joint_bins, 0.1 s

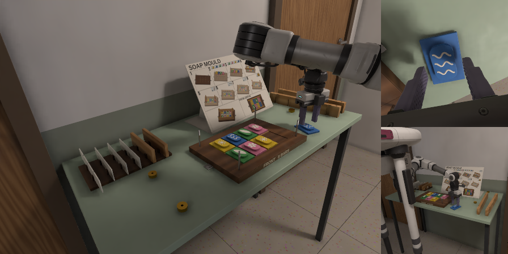R joints -30 103 102 129 88 72 -78, 553 -202 42, 1 -1 -100, -34 -94 0, 50. Torso joints 639. Base. Camera 169 652 445, 73 -53 -44, -61 -79 -7

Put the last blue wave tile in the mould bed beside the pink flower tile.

128 127 130 128 129 127 128 115 128 128 128 128
